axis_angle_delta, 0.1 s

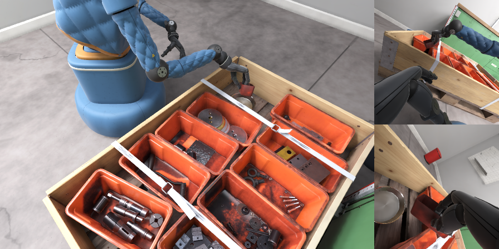R 701 -213 232, 23 -44 -87, 97 12 19, 0, tips 17 41 123, 24 55 124, 6 52 125, -13 51 121. L 346 39 211, -43 -79 -44, -90 41 13, 96, tips 17 13 122, 29 -106 123, 6 -107 125, -18 -107 121. Camera 423 -999 965, 1 60 -80, 100 -1 0

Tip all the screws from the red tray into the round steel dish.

right position: 0.8 0.6 0.6; rotation: 0.50 -0.71 0.50 7.0; thumb: 0.1 2.3 -1.0; index: -0.1 -1.8 -0.8; middle: 0.0 -1.1 -0.6; ring: 0.0 -0.2 -0.1
left position: 0.0 0.0 0.0
